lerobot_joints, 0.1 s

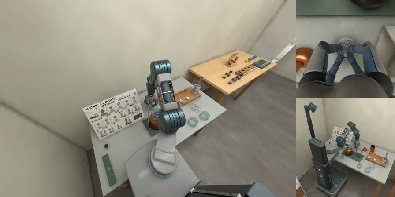R joints 45 -30 43 112 0 25 -60, 526 -214 41, 0 0 -100, 71 71 0, 27, tips 0 -24 156, 22 0 155, 0 22 155, -21 0 156. Torso joints 587. Base. Camera 7 123 837, 57 -34 -75, -51 -86 0
{"j1.pos": 45.1, "j2.pos": -29.7, "j3.pos": 43.1, "j4.pos": 111.5, "j5.pos": 0.0, "j6.pos": 25.1, "j7.pos": -60.3, "grip.pos": 17, "thumb_x.pos": 0.0, "thumb_y.pos": -24.2, "thumb_z.pos": 156.4, "index_x.pos": 22.0, "index_y.pos": 0.0, "index_z.pos": 155.4, "middle_x.pos": 0.0, "middle_y.pos": 21.7, "middle_z.pos": 155.5, "ring_x.pos": -21.4, "ring_y.pos": 0.0, "ring_z.pos": 155.7, "t1.pos": 586.9, "forward.pos": 0.0, "left.pos": 0.0, "turn_left.pos": 0.0}

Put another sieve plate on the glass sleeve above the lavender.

{"j1.pos": 45.1, "j2.pos": -29.7, "j3.pos": 43.1, "j4.pos": 111.6, "j5.pos": 0.1, "j6.pos": 25.1, "j7.pos": -60.3, "grip.pos": 17, "thumb_x.pos": 0.0, "thumb_y.pos": -22.6, "thumb_z.pos": 157.4, "index_x.pos": 22.5, "index_y.pos": 0.0, "index_z.pos": 157.4, "middle_x.pos": 0.0, "middle_y.pos": 21.7, "middle_z.pos": 157.4, "ring_x.pos": -20.9, "ring_y.pos": 0.0, "ring_z.pos": 157.7, "t1.pos": 586.9, "forward.pos": 0.0, "left.pos": 0.0, "turn_left.pos": 0.0}
